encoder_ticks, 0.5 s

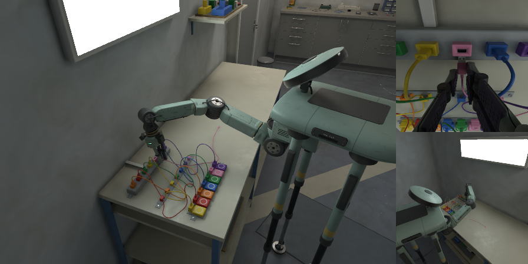R joints -7 108 -93 63 -62 103 54, 665 382 918, -21 -7 -98, 29 -96 0, 15. Torso joints 585. Base. Camera -147 1064 1810, 52 -63 -57, -77 -64 -1
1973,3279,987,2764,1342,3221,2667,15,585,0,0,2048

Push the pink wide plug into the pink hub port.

1990,3304,996,2796,1320,3190,2675,12,585,0,0,2048
